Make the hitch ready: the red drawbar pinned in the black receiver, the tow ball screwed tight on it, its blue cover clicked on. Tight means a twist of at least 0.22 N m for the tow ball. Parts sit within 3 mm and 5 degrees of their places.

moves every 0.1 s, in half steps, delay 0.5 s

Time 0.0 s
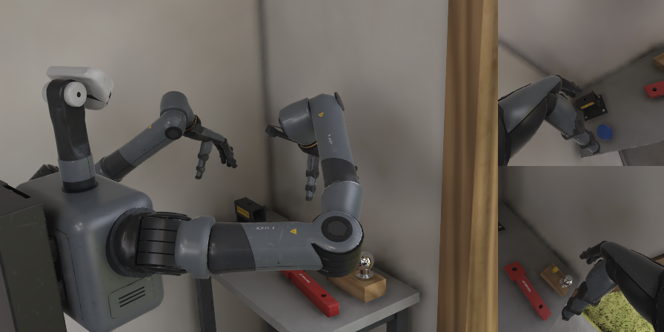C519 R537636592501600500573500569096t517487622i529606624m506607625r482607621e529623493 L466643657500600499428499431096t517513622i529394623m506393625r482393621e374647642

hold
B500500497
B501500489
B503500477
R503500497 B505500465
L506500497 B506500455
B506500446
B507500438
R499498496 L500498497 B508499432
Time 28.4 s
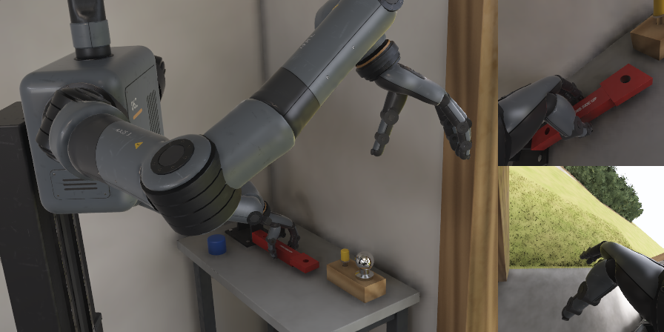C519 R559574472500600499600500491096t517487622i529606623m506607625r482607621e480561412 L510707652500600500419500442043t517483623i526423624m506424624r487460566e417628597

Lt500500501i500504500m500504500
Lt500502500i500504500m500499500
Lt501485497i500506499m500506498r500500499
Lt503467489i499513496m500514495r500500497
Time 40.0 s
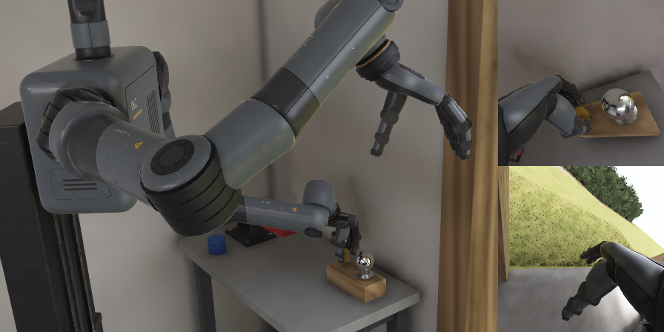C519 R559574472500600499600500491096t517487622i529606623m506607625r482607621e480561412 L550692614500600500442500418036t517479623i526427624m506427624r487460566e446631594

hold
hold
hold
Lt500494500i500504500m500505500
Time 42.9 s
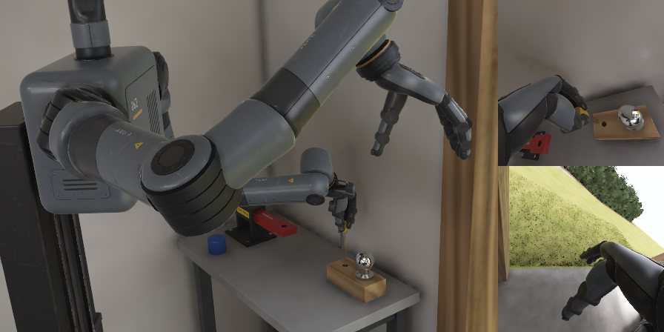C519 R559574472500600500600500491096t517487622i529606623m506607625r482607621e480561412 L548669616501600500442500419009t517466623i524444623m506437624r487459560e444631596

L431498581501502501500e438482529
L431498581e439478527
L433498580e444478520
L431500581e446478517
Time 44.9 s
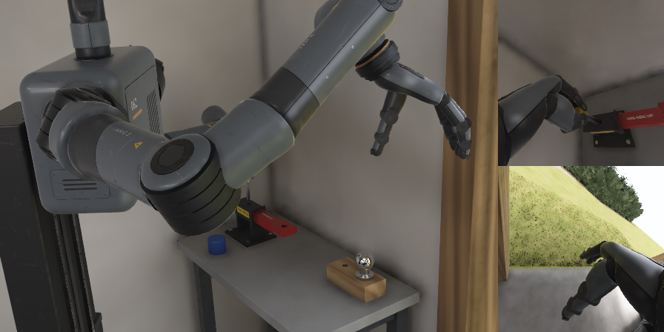C519 R559574472500600499600500491096t517487622i529606623m506607625r482607621e480561412 L487662690500600500441500419008t516466623i524445623m506436625r486457556e402613615

L508508494511500503500
L507512496
L503516497
L499518499
L497522500e500500500
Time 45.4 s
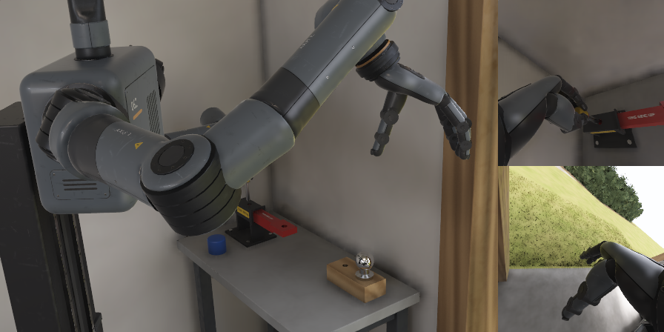C519 R559574472500600499600500491096t517487622i529606623m506607625r482607621e480561412 L487662690500600501441501420008t516466623i524445623m506436625r486457556e401613615

L500528500
L500534500
L501540499
L499542499i499514494m500527484
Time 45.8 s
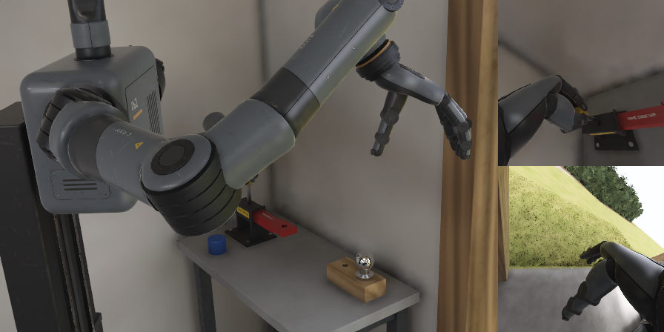C519 R559574472500600499600500491096t517487622i529606623m506607625r482607621e480561412 L488665689499600506441504420008t516466623i524445623m506436625r486457556e403615613

L500536500
L500526500
L500518500
L499512501
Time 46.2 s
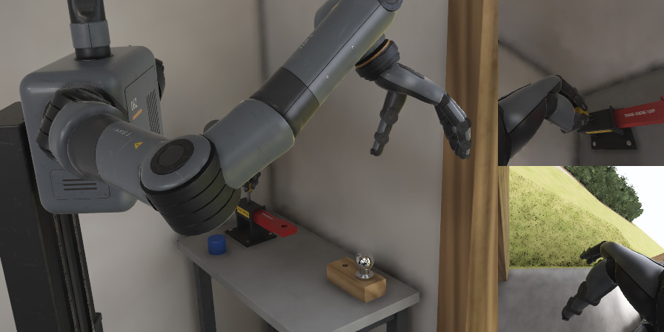C519 R559574472500600499600500491096t517487622i529606623m506607625r482607621e480561412 L488671690499600506440504420008t516466623i524445623m506436625r486457556e403616612

L499506501
hold
hold
hold
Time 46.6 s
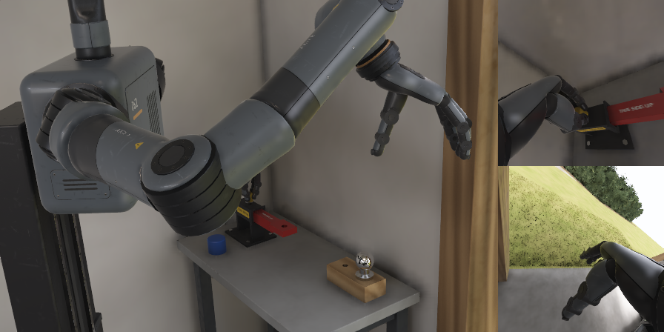C519 R559574472500600499600500491096t517487622i529606623m506607625r482607621e480561412 L488679689499600505441504420008t516466623i524445623m506437625r486457556e406618611

Lt503479492i499507497m500515493
L499500501t500499500i500501500m500501500
Lt500501500i500499500m500499500
L500494500t500501500i500498500m500499500
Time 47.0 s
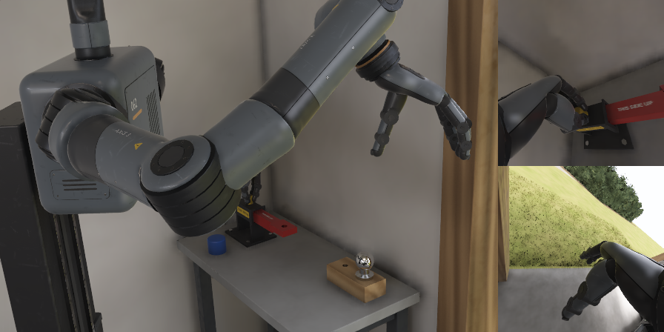C519 R559574472500600500600500491096t517487622i529606623m506607625r482607621e480561412 L488680689499600506440504420008t516466623i524445623m506437625r486457556e406618610

L500476500500498500500t500501500i500497500m500499500
L504454496500496500500t500502499i500497500m500498499
L521446473500494500500t500509499i501489500m500492499r500501504
L542452446499492499500t500514500i501484501m500487500r500502506
L560472425497492500500t501517501i502480501m500484500r500502507
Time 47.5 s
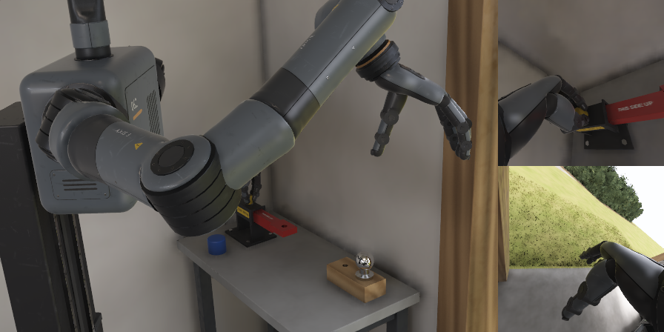C519 R559574472500600500600500491096t517487622i529606623m506607625r482607621e480561412 L488680689499600506440504420011t516468623i524444623m506435625r486457556e406618610

L571492416499492501500t500514501i501484501m500488500r500501505
L574502413499490501500t500508500m500494500r500500504
L571504413497490500500m500499500e545526471
L570502415499492499500r500500502
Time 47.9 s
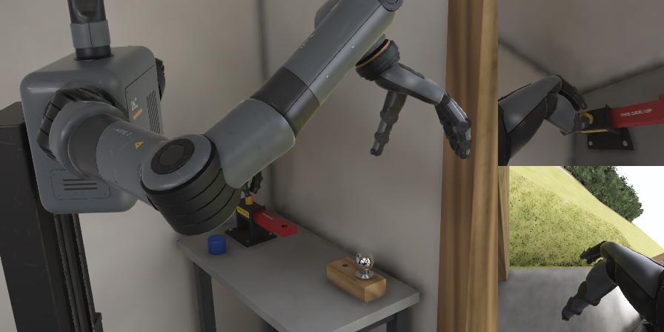C519 R559574473500600499600500491096t517487622i529606623m506607625r482607621e480561413 L490672687499600506443504418019t516471623i525439623m506432624r487458557e405618610

L570502415499492499500i500499500
L570502412497490500500e549518484
L570502412497490500500e547510498
L570502415499492499500e552512490
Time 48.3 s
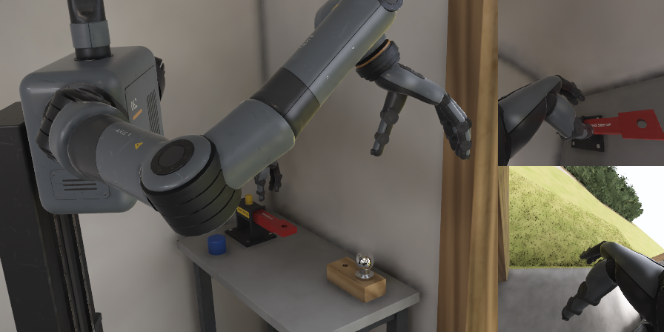C519 R559574472500600499600500491096t517487622i529606623m506607625r482607621e480561412 L504669670499600504449503414055t516489624i527418625m506416625r487460565e413624603

L573502414499492499500e559510491
L571502413497492500500e564506498
L570502415499492501500e566504487
L570502412499492499500e571502485
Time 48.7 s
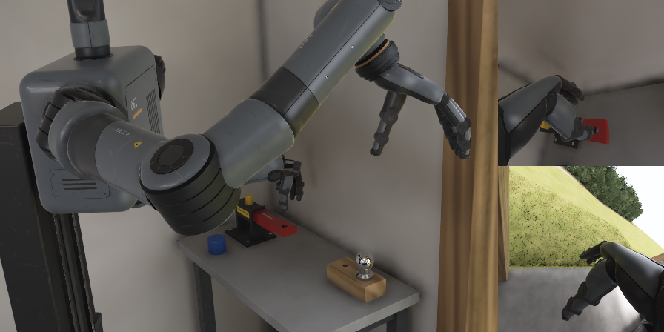C519 R559574472500600499600500491096t517487622i529606623m506607625r482607621e480561412 L519669651499600503455502411057t516490623i527417625m506416625r487460567e423629598

L570500412499492499500e572498489
L570502415497490500500e575494484
L569504416497490500500e576490485
L562514426499492499500e568488482
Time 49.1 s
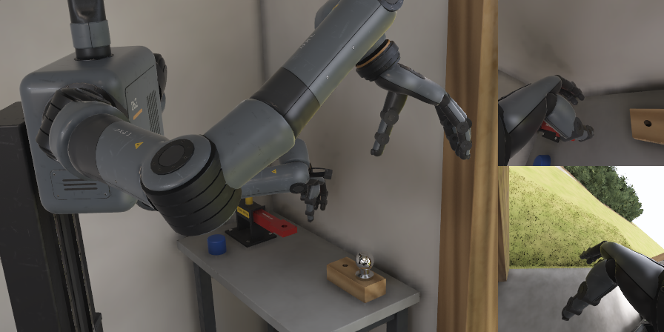C519 R559574472500600499600500491096t517487622i529606623m506607625r482607621e480561412 L534669632499600502461502408057t516490623i527417625m506416625r487460567e435631597

L549522442499494499500e555486487
L531530460497496500500e535488498
L514530480e520494503
L504520493499498499500
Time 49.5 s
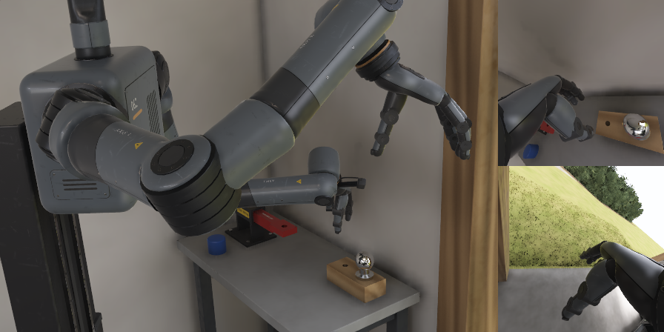C519 R559574472500600499600500491096t517487622i529606623m506607625r482607621e480561412 L547670615499600502466502406057t516490623i527417625m506416625r487460567e451630593

hold
hold
hold
L500500500
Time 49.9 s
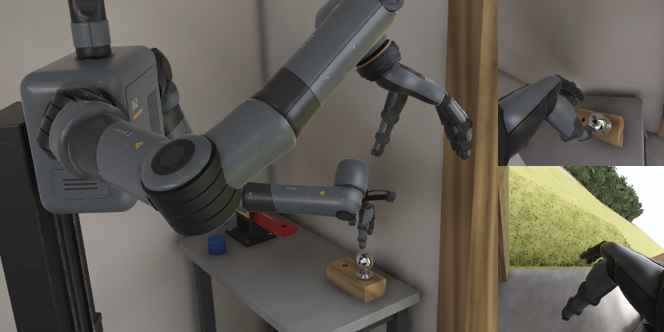C519 R559574472500600499600500491096t517487622i529606623m506607625r482607621e480561412 L560674600499600501472500404057t516490623i527417625m506416625r487460567e464627591

hold
L500502500
L496516499
L494530497
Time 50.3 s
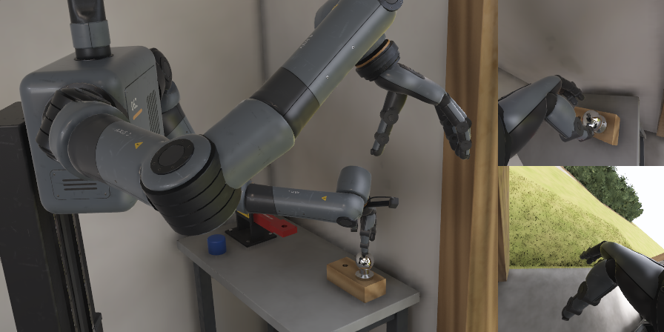C519 R559574472500600499600500491096t517487622i529606623m506607625r482607621e480561412 L560677599500600500473500404057t516490623i527417625m506416625r487460567e464627590

L496540499
L497540500
L497534500
L500524500
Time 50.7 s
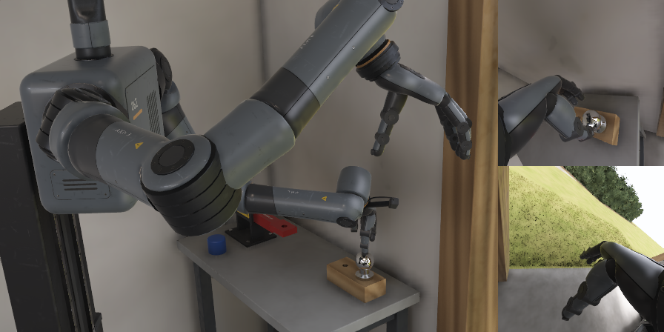C519 R559574472500600499600500491096t517487622i529606623m506607625r482607621e480561412 L560677599500600500473500404057t516490623i527417625m506416625r487460567e464627590

L500512500
L500504500
hold
hold
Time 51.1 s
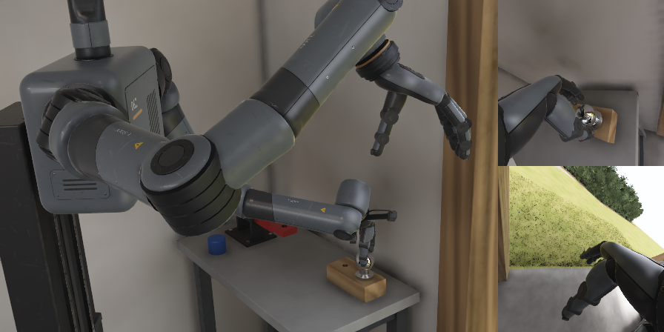C519 R559574472500600499600500491096t517487622i529606623m506607625r482607621e480561412 L559686599500600500473500404057t516490623i527417625m506416625r487460567e464628590

Lt500497500i500503500m500503500
Lt500494500i500505500m500505500
Lm500505500
Lt500495500i500505500m500505500
Lt500496500i500505500m500505500
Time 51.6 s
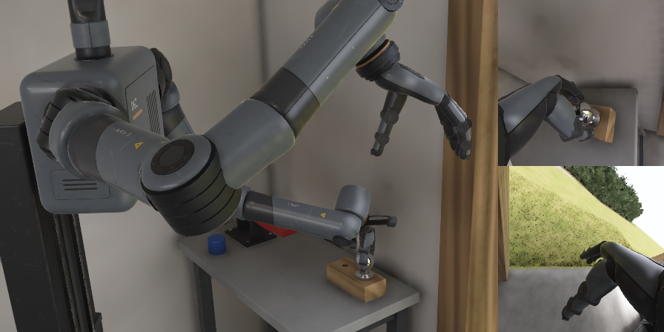C519 R559574472500600499600500491096t517487622i529606623m506607625r482607621e480561412 L559688598500600500473500404057t516490623i527417625m506416625r487460567e464628589

Lt500501500i500505500m500505500
Li500505500m500502500
Lt501493500m500504499
Lt502474495i499511497m500512496r500500498
Lt504460487i499519495m500519493r500500497
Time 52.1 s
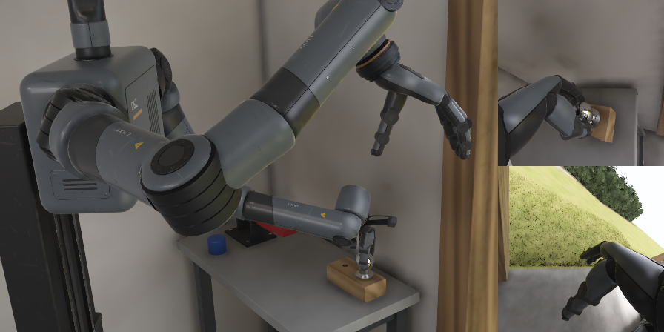C519 R559574472500600499600500491096t517487622i529606623m506607625r482607621e480561412 L559688598500600500473500404046t516484623i526422625m506422625r487460567e464628589

L500496500t505457484i498522494m500521492
L499482501500498500500t505456483i498523493m500523491r500500497
L499462501500494500500r500500497
L497438503501490499500r500500497
L492422509501488499500t505457483i498523493r500500497
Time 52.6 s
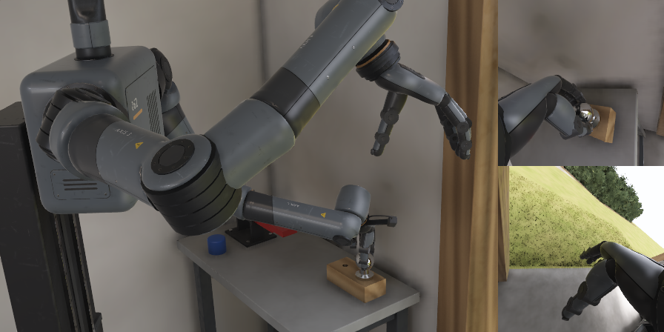C519 R559574472500600499600500491096t517487622i529606623m506607625r482607621e480561412 L560688599500600500473500404039t517482623i526427625m506425624r487460566e464628589

L473414524500484500500
L457420544500482500500m500523492r500499497e478504523
L443446561501482501500
L434470573501482501500
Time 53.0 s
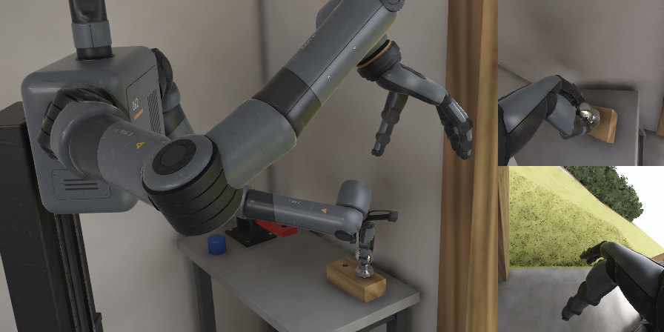C519 R559574472500600499600500491096t517487622i529606623m506607625r482607621e480561412 L559684599500600500476500403038t516481624i526427624m506425624r487460562e464628589

L429488578500480500500r500499499
L429494576500480500500
L429496573501482501500
L430494574501482501500
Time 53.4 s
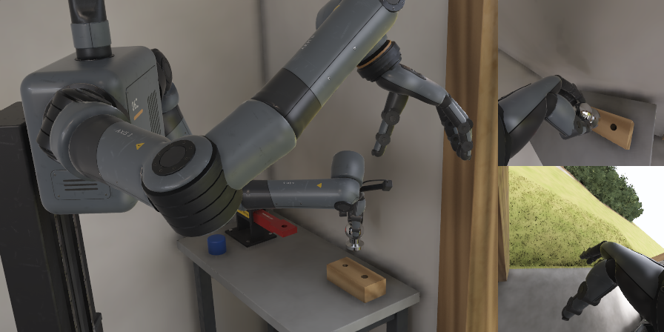C519 R559574472500600500600500491096t517487622i529606623m506607625r482607621e480561412 L553668605501600500488500401038t516481624i526427624m506425624r487459558e461628591

L429494576500482500500e451496524
L429496576500482500500e452494523
L433496571501482501500e458494517
L438496566501482501500e465496513
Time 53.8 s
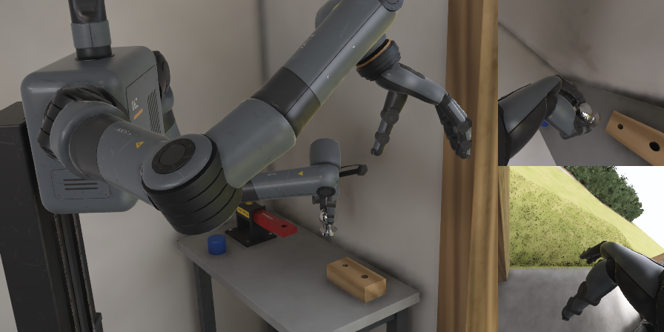C519 R559574473500600499600500491096t517487622i529606623m506607625r482607621e480561412 L538666622501600500502500400038t516481624i526427624m506426625r487458557e450630596

L448500553500486500500e470496510
L458504543500488500500
L472508529501492501500
L482514516501494501500
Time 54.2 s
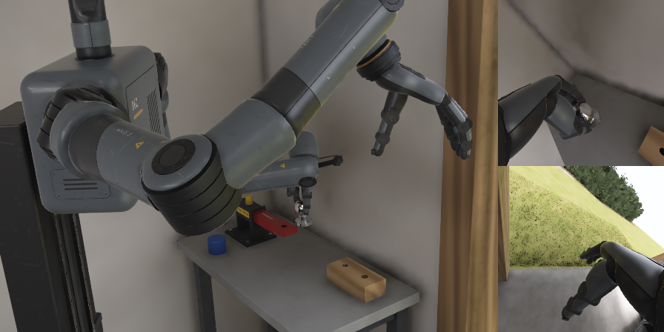C519 R559574472500600499600500491096t517487622i529606623m506607625r482607621e480561412 L523666639501600500515500401038t516481624i526427624m506426625r487458557e439629600

L492508506
hold
hold
L499496499
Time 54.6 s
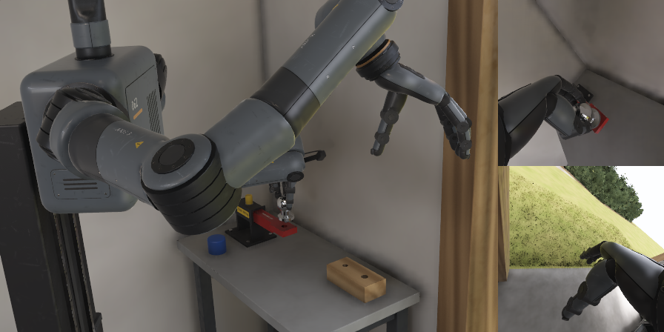C519 R559574473500600499600500491096t517487622i529606623m506607625r482607621e480561412 L513667650501600500526499403038t516481624i526427624m506426625r487458557e432629603

hold
hold
L504500501497500503500
L507504501494500503500
L507504501
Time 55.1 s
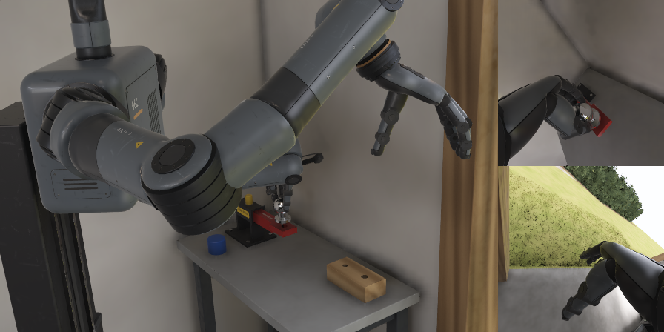C519 R559574472500600499600500491096t517487622i529606623m506607625r482607621e480561412 L512670651500600500527500404038t516481624i526427624m506426625r487458557e431629603

L501504501
L499502499
L497502497
L499502499
L499504499500502500500
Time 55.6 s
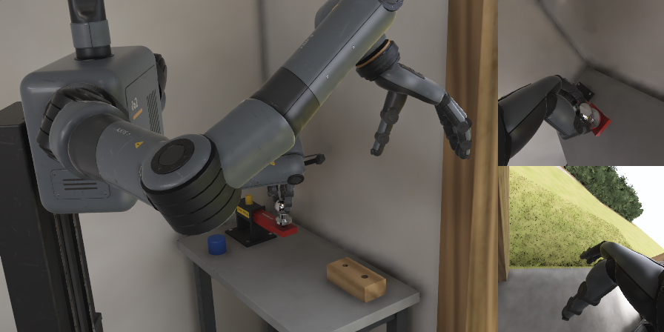C519 R559574472500600499600500491096t517487622i529606623m506607625r482607621e480561412 L513671652499600497527498404038t516481624i526427624m506426625r487458557e433629603

L499504499499516501500
L499504499499532501500
L499504499499552501500
L499502499499570501500e430472537
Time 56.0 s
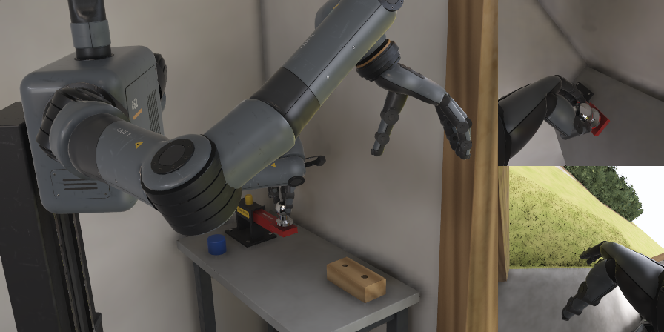C519 R559574472500600499600500491096t517487622i529606623m506607625r482607621e480561412 L513672652499600498527498404038t516481624i526427624m506426624r487458557e433629603

L500502500499590501500
L500502500499604501500e411440562
L499502501499610501500
L500502503497612500500e437408584
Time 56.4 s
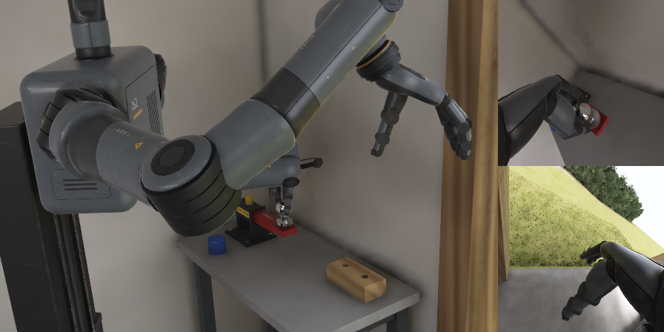C519 R559574472500600500600500491096t517487622i529606623m506607625r482607621e480561412 L513672652498600498511498401038t516481624i526428624m506426624r487458557e430628604

L501502501497612500500
L501502501499608499500t506455482i498521494r500499499e495370608
L503500503499588499500
L504500501500568500500
